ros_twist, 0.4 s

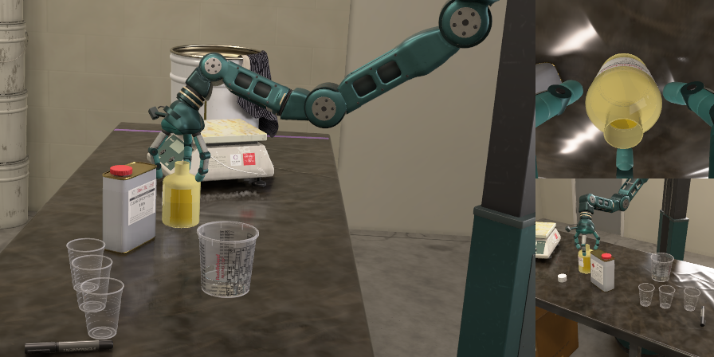R 541 371 124, 0 0 -100, -34 -94 0, 86, tips 0 -54 153, 43 25 153, -43 25 153. Camera -942 1549 648, 69 -67 -27, -69 -72 5

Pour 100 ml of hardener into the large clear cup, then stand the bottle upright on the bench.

twist: {linear: {x: 0.000, y: 0.001, z: -0.090}, angular: {x: 0.00, y: 0.00, z: 0.00}}
gripper: {position: 0.096}
thumb: {thumb_x: 0.000, thumb_y: -0.005, thumb_z: 0.000}
index: {index_x: 0.019, index_y: 0.011, index_z: 0.002}
middle: {middle_x: -0.019, middle_y: 0.011, middle_z: 0.002}
